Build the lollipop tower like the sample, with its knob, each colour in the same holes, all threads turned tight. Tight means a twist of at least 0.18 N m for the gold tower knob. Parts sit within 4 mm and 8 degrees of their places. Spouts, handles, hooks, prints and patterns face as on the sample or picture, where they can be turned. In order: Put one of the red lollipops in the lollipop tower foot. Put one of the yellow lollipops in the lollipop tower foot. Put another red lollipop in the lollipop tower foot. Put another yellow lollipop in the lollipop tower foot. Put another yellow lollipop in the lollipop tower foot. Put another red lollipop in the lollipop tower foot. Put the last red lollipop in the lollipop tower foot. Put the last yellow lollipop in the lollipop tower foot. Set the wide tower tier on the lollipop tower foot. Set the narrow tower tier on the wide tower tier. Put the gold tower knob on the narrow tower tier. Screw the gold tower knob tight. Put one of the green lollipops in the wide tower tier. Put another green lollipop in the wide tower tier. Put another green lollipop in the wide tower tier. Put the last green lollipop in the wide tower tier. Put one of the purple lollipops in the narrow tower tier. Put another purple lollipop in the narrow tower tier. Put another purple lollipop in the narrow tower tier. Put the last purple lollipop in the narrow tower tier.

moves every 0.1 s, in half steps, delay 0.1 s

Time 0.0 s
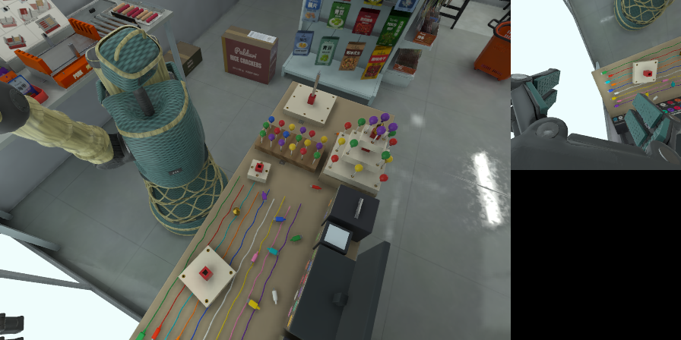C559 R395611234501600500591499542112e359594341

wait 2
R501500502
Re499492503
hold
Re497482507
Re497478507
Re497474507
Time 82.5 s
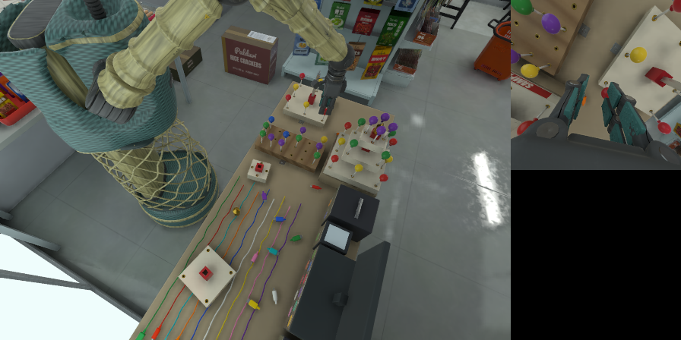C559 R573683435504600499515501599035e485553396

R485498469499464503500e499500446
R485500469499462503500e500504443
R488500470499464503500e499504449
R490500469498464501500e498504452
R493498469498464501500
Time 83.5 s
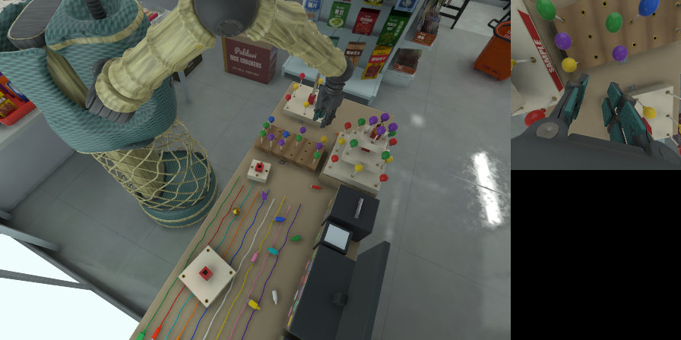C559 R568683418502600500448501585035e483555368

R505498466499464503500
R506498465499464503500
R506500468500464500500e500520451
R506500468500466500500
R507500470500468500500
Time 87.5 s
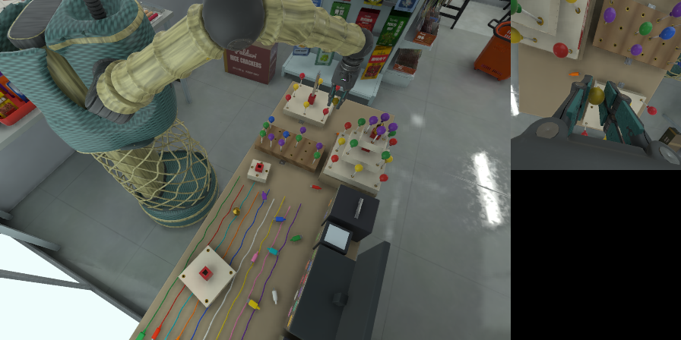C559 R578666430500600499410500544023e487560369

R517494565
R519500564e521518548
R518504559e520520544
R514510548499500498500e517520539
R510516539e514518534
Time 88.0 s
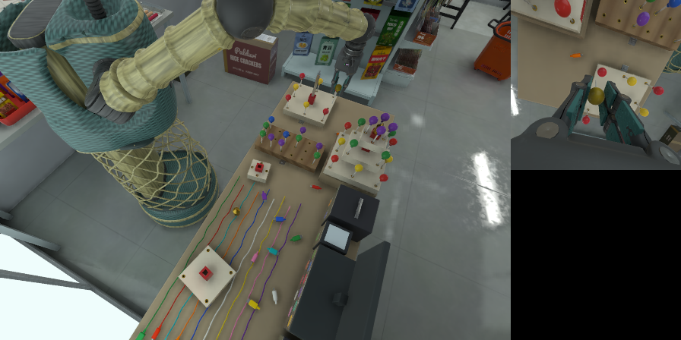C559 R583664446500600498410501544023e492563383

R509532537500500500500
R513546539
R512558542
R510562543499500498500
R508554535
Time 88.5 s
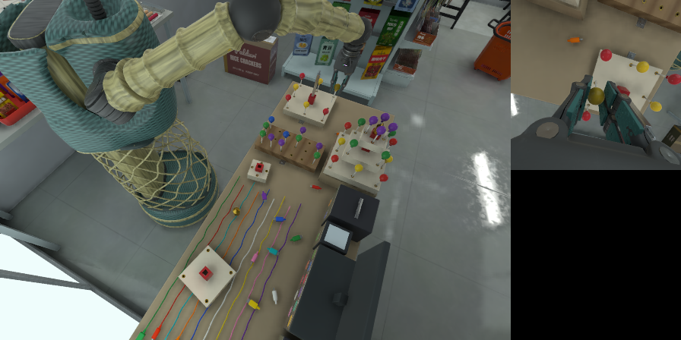C559 R587674457500600497410501544023e497571393

R507542522
R504530510500500500500
R501520502
R498512501
R498506501
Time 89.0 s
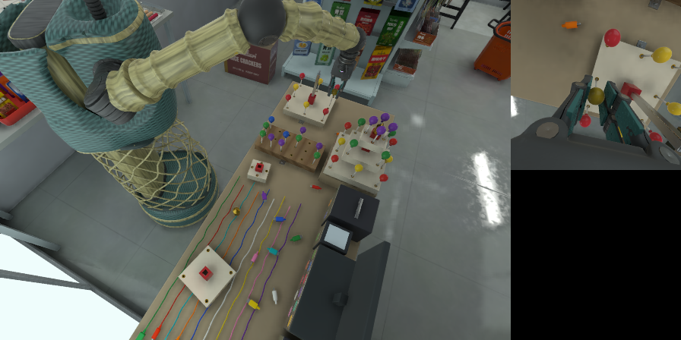C559 R588685463500600497410502544023e501578399

hold
R499500498
hold
hold
hold
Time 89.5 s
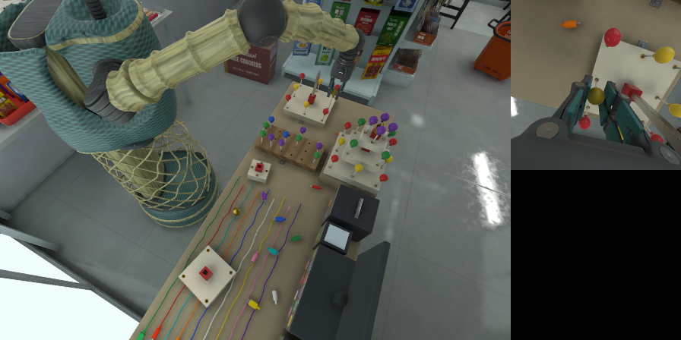C559 R588686463500600497410502544023e501578399

R500502500
R497506499
R496508498501500502500
R497510499
R500510500
R500510500
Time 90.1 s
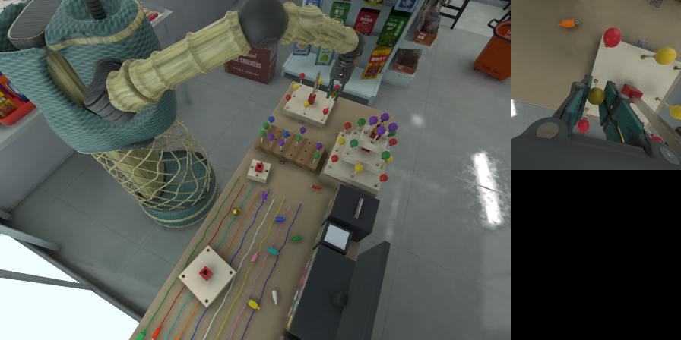C559 R588688462499600497410501544023e502579399

R498510501e504508495
R498510501
R500510500
R500510500
R500510500
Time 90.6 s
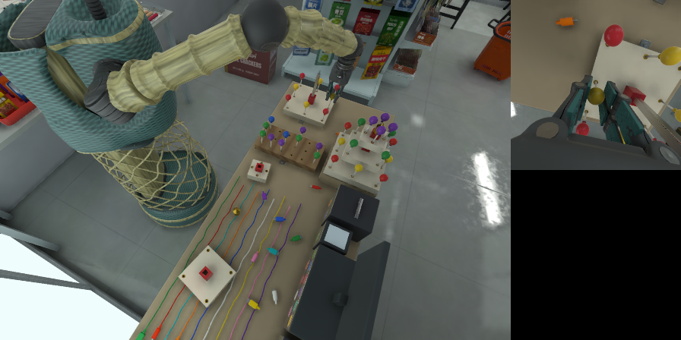C559 R588691462499600497410501544023e502580398

R501510497
R501510497
R499510498
R500510500
R500510500
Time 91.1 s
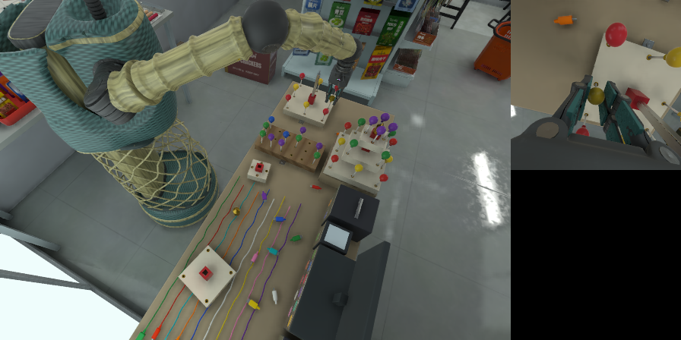C559 R588694462500600497410501544023e503582398

R500508500
hold
hold
R500500500
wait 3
R500500500500500500511
hold
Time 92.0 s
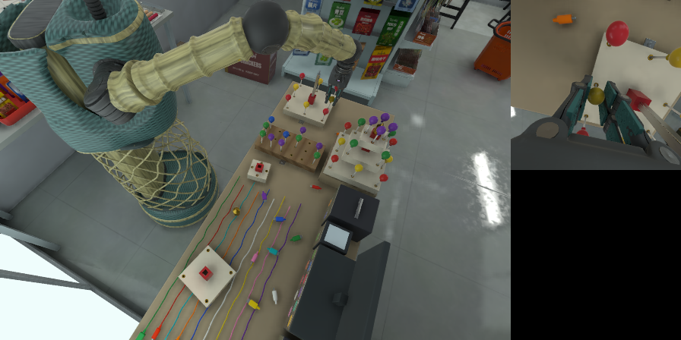C559 R588695462499600497410501544023e503583399

hold
hold
R498494501
R498482501
R499470498
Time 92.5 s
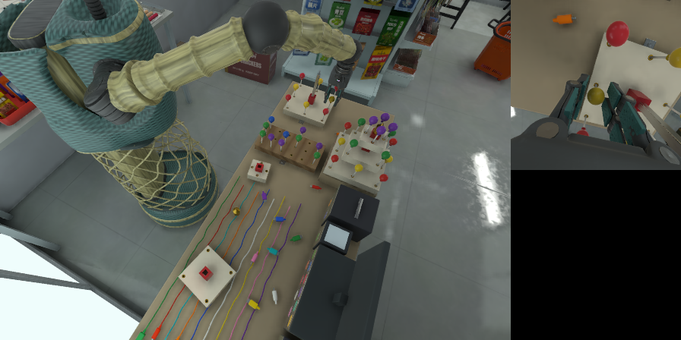C559 R588695462499600497410501544035e503582399

R496462493
R489462486500500500519
R480466472
R471474457500502500500
R465482449
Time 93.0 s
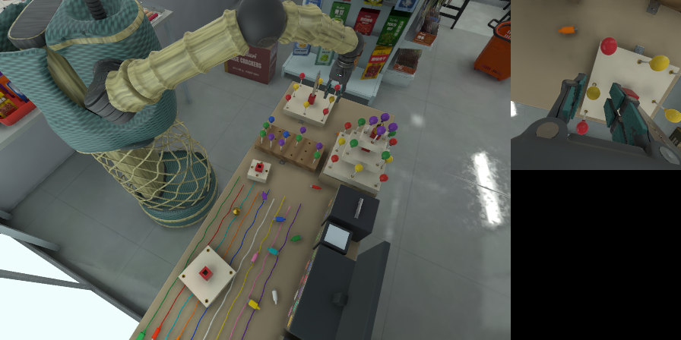C559 R586686458500600497410501544053e500575395

R460488440500502500500
R450494425500504500500e471462431
R443498413
R438498409501504502500
R438498409
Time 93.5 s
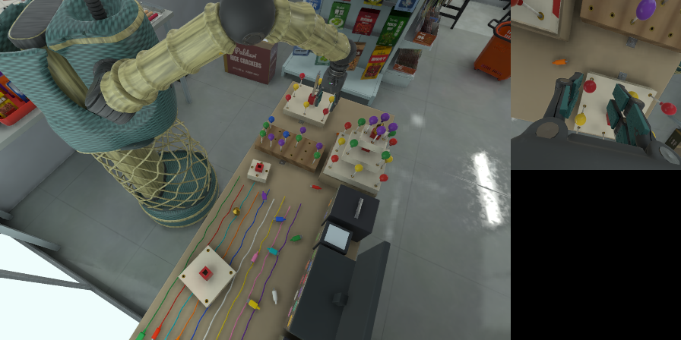C559 R573683440500600498412501547054e492564378

R439500411498504501500
R439500411e458470425
R440498408501504502500e454476420
R440500408e450476425
R438500409498504501500e448478429
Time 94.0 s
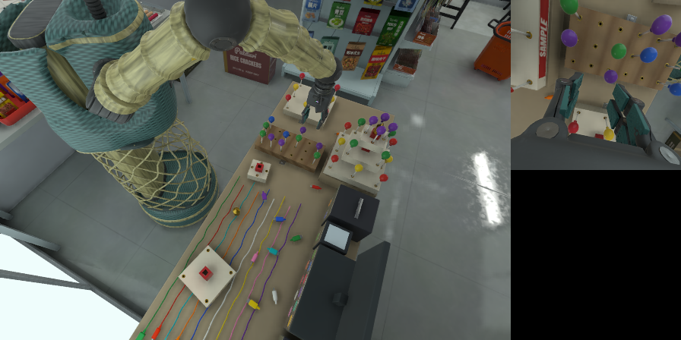C559 R556683415500600499413501550053e479555358

R439498411498504501500e446480430
R440498408
R440500408501502502500
R438500409501504502500
R438500409498504501500
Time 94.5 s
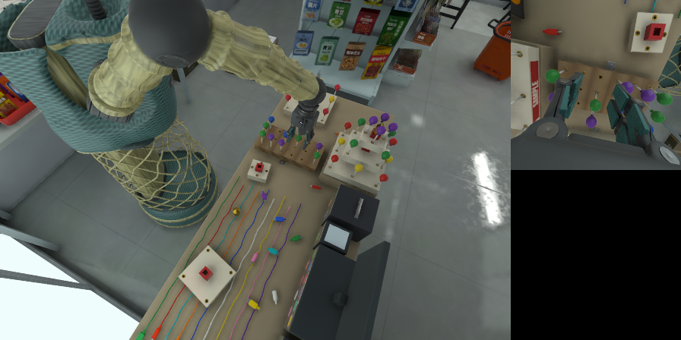C559 R540683390500600499415501552053e463549338

R439500411498504501500e435494437
R439502411498504501500e432500434
R440504408498504501500
R440504408
R441504410498504501500
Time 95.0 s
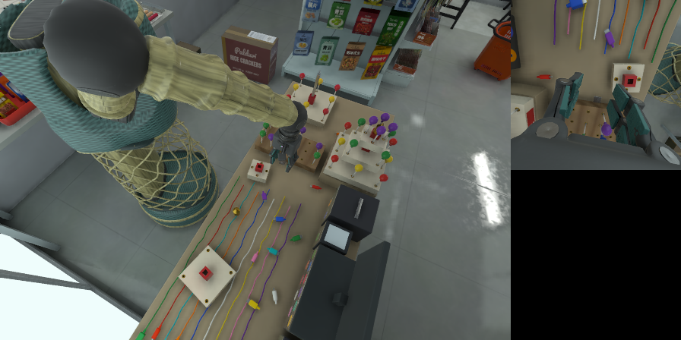C559 R522684366500600500417500555053e444548320

R439504411498504501500e423506442
R440504408498504501500
R442504411
R449504423499502503500e447476502
R457502435e481438559
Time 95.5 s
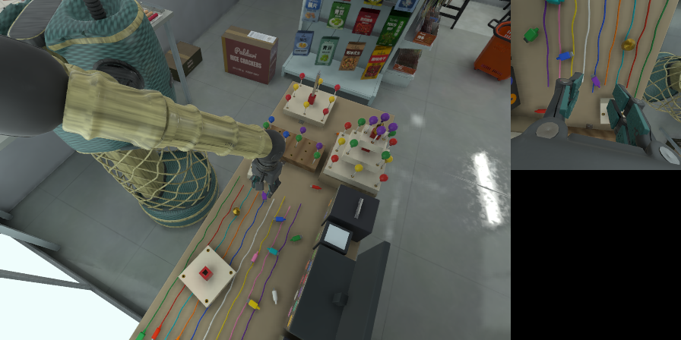C559 R506686341500600500418500558053e422550305

R456498433498504501500e498420591
R448498424e503428591
R440500412497504499500e502446574
R439504406498504501500e499462555
R440506408e500476538
